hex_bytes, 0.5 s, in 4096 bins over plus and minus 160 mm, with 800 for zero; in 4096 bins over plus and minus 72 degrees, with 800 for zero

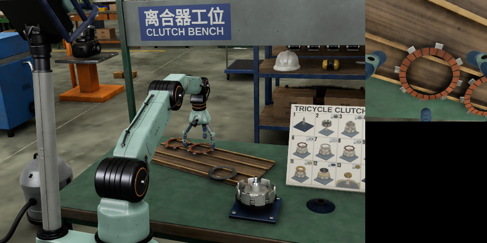R 32 715 1693, -1 100 -2, -69 1 73, 121, tips 0 -69 147, 60 35 146, -59 34 146. Base. Camera 772, -2 34 94, 100 7 0

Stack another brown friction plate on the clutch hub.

7B08968388018047FA251800800800800800800800800800800800800
